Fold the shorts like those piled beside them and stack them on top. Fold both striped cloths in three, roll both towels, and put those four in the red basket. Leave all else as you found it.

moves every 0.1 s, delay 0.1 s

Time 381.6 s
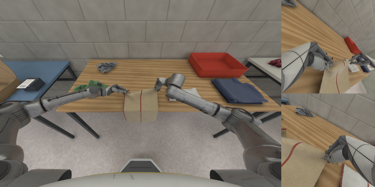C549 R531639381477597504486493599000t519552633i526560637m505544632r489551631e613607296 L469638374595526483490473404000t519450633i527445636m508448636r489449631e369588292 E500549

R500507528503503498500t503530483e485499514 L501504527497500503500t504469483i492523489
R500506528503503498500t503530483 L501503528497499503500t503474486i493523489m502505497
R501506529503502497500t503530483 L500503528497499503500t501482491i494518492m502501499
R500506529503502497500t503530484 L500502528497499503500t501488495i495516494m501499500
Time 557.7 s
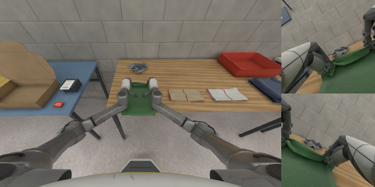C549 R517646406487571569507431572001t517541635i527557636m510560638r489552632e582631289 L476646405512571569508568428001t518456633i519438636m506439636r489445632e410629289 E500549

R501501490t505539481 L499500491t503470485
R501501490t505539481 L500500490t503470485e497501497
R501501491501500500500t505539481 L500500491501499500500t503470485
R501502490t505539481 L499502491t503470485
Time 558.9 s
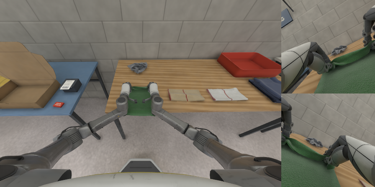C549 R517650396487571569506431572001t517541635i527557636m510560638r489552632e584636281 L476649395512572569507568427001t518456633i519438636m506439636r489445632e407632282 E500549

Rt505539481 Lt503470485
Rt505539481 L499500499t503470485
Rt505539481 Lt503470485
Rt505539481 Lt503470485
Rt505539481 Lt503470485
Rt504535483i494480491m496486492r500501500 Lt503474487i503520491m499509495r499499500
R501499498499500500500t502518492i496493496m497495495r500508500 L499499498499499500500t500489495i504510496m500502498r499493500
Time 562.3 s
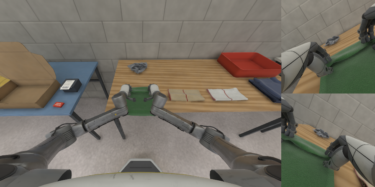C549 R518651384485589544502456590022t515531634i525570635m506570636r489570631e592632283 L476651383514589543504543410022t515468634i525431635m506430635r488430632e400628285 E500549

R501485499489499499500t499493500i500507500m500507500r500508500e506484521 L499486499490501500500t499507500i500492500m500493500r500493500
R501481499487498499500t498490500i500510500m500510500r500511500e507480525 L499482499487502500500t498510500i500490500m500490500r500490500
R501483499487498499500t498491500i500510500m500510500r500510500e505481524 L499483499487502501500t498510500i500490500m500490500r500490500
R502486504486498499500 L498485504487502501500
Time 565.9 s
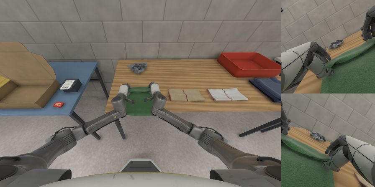C549 R519650390486582555504445584031t515527634i525574636m506574635r489575631e590633282 L473650386513582555505555417031t515473634i525426636m506425635r488425632e401630281 E500549

Rt500502500i500497499m500499500r500498500 L500499500t500500501i500502500m500501501r500502500
R500499502t500503499m500499500r500496500 L500499502t500499500m500500501
R500499505t501508499i500495499m500498500r500494500 L500499505t501490498i500506498m500503499r500506500
R500500507t500499500i500501500m500501500r500499500 L500500507t500498500i500501500m500502500r500501500
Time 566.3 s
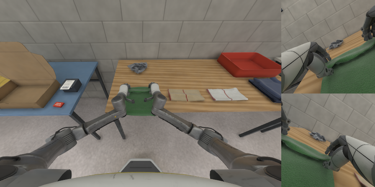C549 R519650391486582555504445583027t515529634i525572635m506573635r489572631e590633282 L473650387513582555505555417029t515472634i525428635m506426636r488427632e401630281 E500549

R501501506t500504500i500499500m500499500r500498500 L500500506t500494499i500503499m500503499r500503500
R501500503t499497501i500501501r500503500 L500499503t499504501i500498501m500500501r500498500
Rr500502500 Lt500502501
R500498499
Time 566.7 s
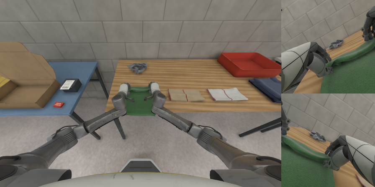C549 R519651393486583555504445584024t515531634i525571635m506572635r489571631e589633283 L473651390513582555505555417024t515468634i525429635m506428635r488429632e402630282 E500549

hold
L501500499499500500500m500501499
hold
Rt500502500i500497500m500499500r500498500 L500499499t500497500i500502500m500503500r500503500
Rt501506500i500494500m500496500r500495500 Lt501494500i500505500m500504500r500506500e499498503
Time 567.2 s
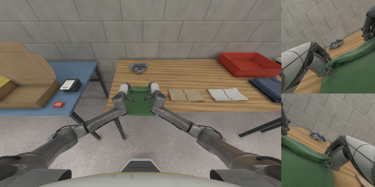C549 R519651393486582555504445584026t515530634i525571636m506572635r489572631e589633283 L474651389513583554505554416026t515470634i525428635m506428635r488428632e402630283 E500549

Ri500494500m500496500r500495500 Lm500505500
Rt501505500i500494500m500496500r500495500 Lt501495500i500505500m500505500r500506500
Rt501505500i500494500m500496500r500495500 Lt501495500i500505500m500505500r500506500
Rt501505500i500493499m500496500r500495500 Lt501495500i500505500m500505500r500506500
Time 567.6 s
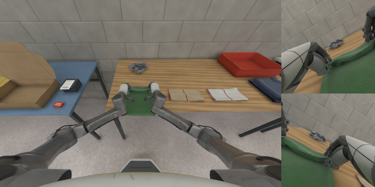C549 R519651393486582555504445584015t516535634i525565636m506568635r489567632e589633283 L473651389513583554505554416015t516464634i525433635m506434635r488434632e402629283 E500549

Rt501505500i500493499m500495500r500494500 Lt501495500i500506500m500505500r500506500
Rt501505500i500494500m500495500r500494500 Lt501495500i500506500m500505500r500506499
Rt501505500i500495500m500495500r500494500 Lt501495500i500506500m500505500r500506499
Rt501506500i500493499m500495500r500494500 Lt501493499i500507499m500506499r500506500
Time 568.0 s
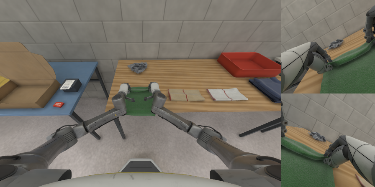C549 R519651393486582555504445584005t517539635i525558636m506562635r489560632e589633283 L473651389513583554505554416006t517460635i525439636m506439636r488442632e402629283 E500549

Rt501508499m500495500r500494500 Lt501497499i500508498m500507499r500505500
Rt501504499m500494500r500495499 Li499509498m500507499
Ri498496499m500494499 Li499503499m500508499
Rm500493499 Lt502486497i498506498m500504498
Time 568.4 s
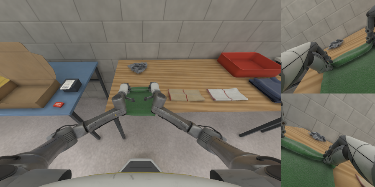C549 R519651393486582555504445584002t516539636i527556636m507558636r489553632e589633283 L473651389513583554505554416004t516463636i526443636m506442637r488448631e402629283 E500549

Rt502515496i498492497m500497498r500499500 Lt504471490i497513494m499507495
Rt504529490i496486494m499494496 Lt506459482i495519491m499510493
Rt505541482i494480491m499491494 Lt506456479i494521490m499513492
Rt506543480i494478490m499489494 Lt506457480
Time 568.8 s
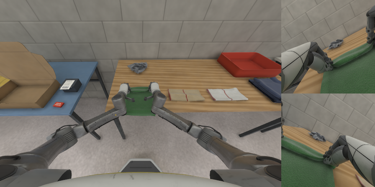C549 R519651393486582555504445584001t516538636i525554636m507556636r489552631e589633283 L473651389513583554505554416002t516462636i526446636m506443636r488449631e402629283 E500549

Rt506542480 Lt506458480
Rt506542480m499489494 Lt506459480m499514493
Rt506542480 Lt506459480
Rt506542480 Lt506459480
Rt506542480 Lt506459480
Rt506541480 Lt506459480
Rt506541480 Lt506459480
Rt506541480 Lt506459480
Rt506541480 Lt506459480
Rt506541480 Lt506459480
Rt506541480 Lt506459480
Rt506541480 Lt506459480
Rt506541480 Lt506459480
Rt506541480 Lt506459480
R500499500t506541480 L500498500501500500500t506459480
R501497503503500500500t506541480 L500496502504499500500t506459480
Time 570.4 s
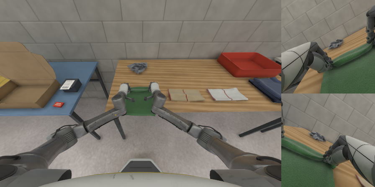C549 R519651393486582555504445584000t517541636i526555636m506556636r489552631e589633283 L473651389513583554505554416001t517460636i526444636m506443637r488449631e402629283 E500549

R501494506506501500500t506541480 L499495505506499500500t506459480
R501493507508501501500t506541480 L499494507508499500500t506459480
R500494507508501501500t506541480 L499494507508499499500t506459480
R501496507506501500500t506541480 L499496508506499499500t506459480
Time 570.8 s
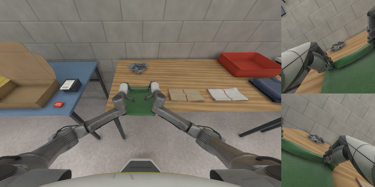C549 R520649395486579560505440580000t517541636i526555636m506556636r489552631e587634283 L473649392512579560506560420001t517460636i526444636m506443637r488449631e403630282 E500549

R501497508504501500500t506541480 L499497509504499500500t506459480
R501498509503500500500t506541480 L500498510t506459480
R501499509502500500500t506541480e497497507 L500499510502500500500t506459480e503497508
R501499509502500500500t506541480e497496508 L499498510503500500500t506459480
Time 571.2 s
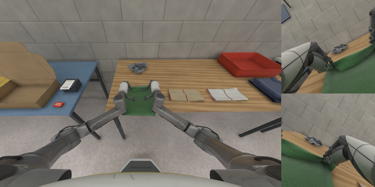C549 R520648399487574565506435575000t517541636i526555636m506556636r489552631e585634283 L473648396512575565507565424001t517460636i526444636m506443637r488449631e406631283 E500549

R501499510503500501500t506541480e495497507 L498498510503500500500t506459480
R500498510503500501500t506541480 L499498509503500500500t506459480
R501498508502501500500t506541480 L499499509t506459480
R501499505t506541480 Lt506459480
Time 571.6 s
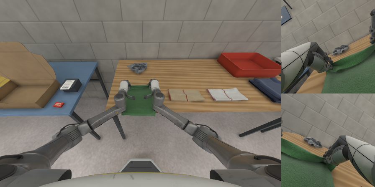C549 R520648404486572568506432573000t517541636i526555636m506556636r489552631e584633285 L472647401512572568507568427001t517460636i526444636m506443637r488449631e407630285 E500549

R501499501501500500500t506541480 L500499501501500500500t506459480
Rt506541480 Lt506459480
Rt506541480 Lt506459480
Rt506541480 L500498499t506459480
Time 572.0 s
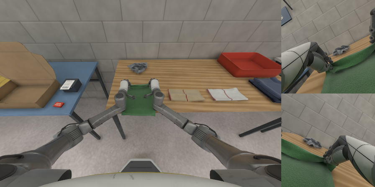C549 R520647405487571569506431572000t517541636i526555636m506556636r489552631e583633286 L472648402512572569507569428001t517460636i526443636m506443637r488449631e407630286 E500549

R500497497t506541480 L500496497t506459480
R500495494t506541480 L500494495t506459480
R501494492t506541480 L499493494t506459480
R501493492t506541480 L500493494t506459480
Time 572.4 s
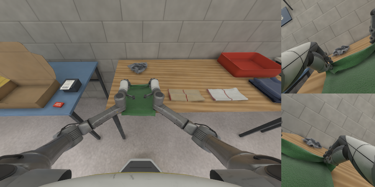C549 R520647404487571569506431572000t517541636i526555636m506556636r489552631e583633285 L472647401512572569507569428001t517460636i526443636m506443637r488449631e407630285 E500549

R500494493t506541480 L500494494t506459480
R500494493t506541480 L500494494t506459480
R500496492t506541480 L499495493t506459480
R500497491t506541480 L499497492t506459480
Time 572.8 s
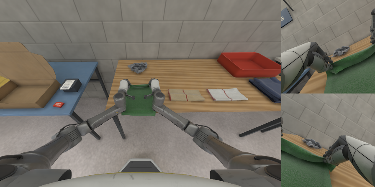C549 R520645402487571569506431572000t517541636i526555636m506556636r489552631e585634284 L473644399512572569507568428001t517460636i526443636m506443637r488449631e406630284 E500549

R500499491t506541480 L500498492t506459480
R501500491t506541480 L500498493t506459480
R501500491t506541480 L500499492t506459480
R501499491t506541480e503500497 L500499492t506459480
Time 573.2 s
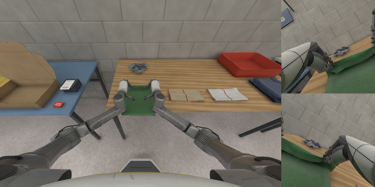C549 R520644398487571569506431572000t517541636i526555636m506556636r489552631e586635282 L472644397512572569507569428001t517460636i526443636m506443637r488449631e405631283 E500549

R500499494t506541480e503499500 Lt506459480
R500499497t506541480 Lt506459480
Rt506541480 Lt506459480
Rt506541480 Lt506459480
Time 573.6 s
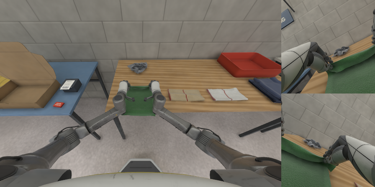C549 R520645396487571569506431572000t517541636i526555636m506556636r489552631e587635281 L472644395512572569507569428001t517460636i526443636m506443637r488449631e404632282 E500549

Rt506541480 Lt506459480
R501502497t506541480 L500501497t506459480
R501504496t506541480 L500504496t506459480e500500499
R500506496t506541480 L500507495t506459480e500501499
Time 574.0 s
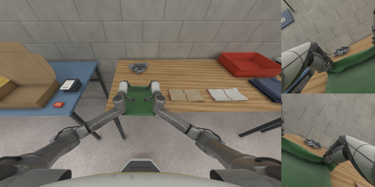C549 R520645396487571569506431572000t517541636i526555636m506556636r489552631e587635280 L472644394512572569507569428001t517460636i526443636m506443637r488449631e404632281 E500549

R500506495t506541480 L500507495t506459480
R500506494t506541480 L500506494t506459480
R501504493499500500500t506541480 L500505493499500500500t506459480
R501504492t506541480 L500505492t506459480
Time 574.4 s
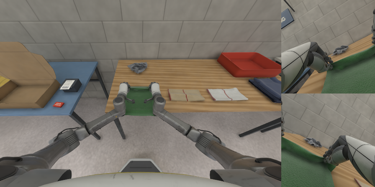C549 R520648394487571569506431572000t517541636i526555636m506556636r489552631e587636278 L472647393512572569507569428001t517460636i526443636m506443637r488449631e404632280 E500549

R500504492499500500500t506541480 L500505492499500500500t506459480
R500503492499500500500t506541480 L500503492499500500500t506459480
R500502492t506541480 L500502492499500500500t506459480
R501501492499500500500t506541480 L500501492499500500500t506459480
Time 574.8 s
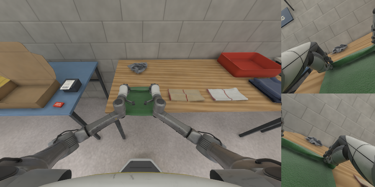C549 R520650391486572568506433574000t517541636i526555636m506556636r489552631e587637276 L472649390512573568507567426001t517460636i526444636m506443637r488449631e404633278 E500549

R501500492t506541480 L500501492499500500500t506459480
R500499495499500500500t506541480 L500500495499500500500t506459480
Rt506541480 Lt506459480
Rt506541480 L500499499t506459480
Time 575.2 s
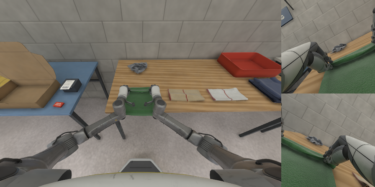C549 R520650389486573567506433574000t517541636i526555636m506556636r489552631e588638275 L473650388512574566507566425001t517460636i526444636m506443637r488449631e403634276 E500549

Rt506541480 Lt506459480
Rt506541480 L500499499t506459480
R501497501t506541480 L499496502501500500500t506459480
R501495504501500500500t506541480 L499493504t506459480
R501493506502500500500t506541480 L499492506502500500500t506459480
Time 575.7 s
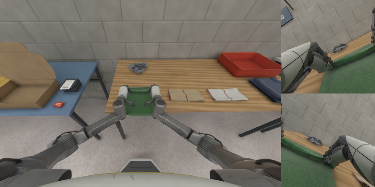C549 R520650389486573567506434575000t517541636i526555636m506556636r489552631e588638275 L472650388512574567507566426001t517460636i526444636m506443637r488449631e403634276 E500549

R501493506t506541480 L500493506t506459480e500496507
R501493505502500500500t506541480 L500493506502500500500t506459480e500496508
R501493505t506541480 L499492506t506459480
R501494507t506541480 L499493508t506459480
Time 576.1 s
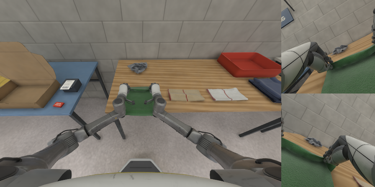C549 R520647392486572568506432573000t517541636i526555636m506556636r489552631e587637277 L472647391512572568507568427001t517460636i526443636m506443637r488449631e403633279 E500549

R500494510501501500500t506541480e498494511 L499493510t506459480
R500495511t506541480e498494512 L500494511t506459480
R501495511t506541480e497495511 L500494511t506459480
R501498510t506541480 L499497510t506459480
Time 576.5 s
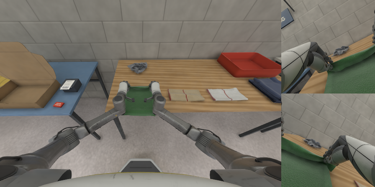C549 R520645396487571569507431572000t517541636i526555636m506556636r489552631e587635280 L472645395512572569507568427001t517460636i526443636m506443637r488449631e404631282 E500549

R500499510t506541480 L499500510t506459480
R500500510t506541480 L500502510t506459480
R501501510t506541480 L500502510t506459480
R501503507t506541480 L499503507t506459480
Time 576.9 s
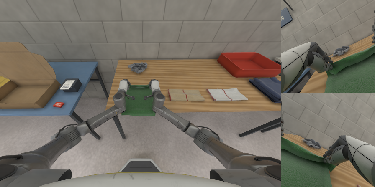C549 R520645400487571569507431572000t517541636i526555636m506556636r489552631e585634283 L472645399512572569507568427001t517460636i526443636m506443637r488449631e406630285 E500549

R500504502t506541480 L499505503t506459480
R500505500t506541480 L499506500t506459480
R501505500t506541480 L499505499t506459480
Rt506541480 L500503499t506459480
